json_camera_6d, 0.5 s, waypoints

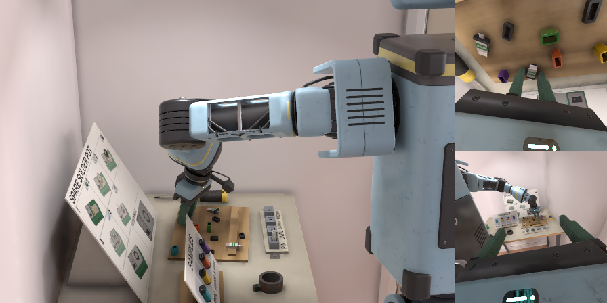R 546 -110 1776, -99 8 7, 2 -46 89, 110. L -108 169 1944, -24 84 49, -45 35 -82, 27. Base. Camera 955, 1 -92 -40
{"right": {"position": [0.546, -0.110, 1.776], "rotation": [-0.100, -0.886, -0.453, 0.022, -0.457, 0.889], "gripper": 0.110}, "left": {"position": [-0.108, 0.169, 1.944], "rotation": [0.857, 0.423, -0.294, -0.455, 0.352, -0.818], "gripper": 0.027}, "base": [0.000, 0.000, 0.000]}

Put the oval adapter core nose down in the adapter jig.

{"right": {"position": [0.546, -0.110, 1.776], "rotation": [-0.100, -0.886, -0.453, 0.022, -0.457, 0.889], "gripper": 0.110}, "left": {"position": [-0.105, 0.142, 1.930], "rotation": [0.821, 0.520, -0.234, -0.454, 0.348, -0.820], "gripper": 0.027}, "base": [0.000, 0.000, 0.000]}
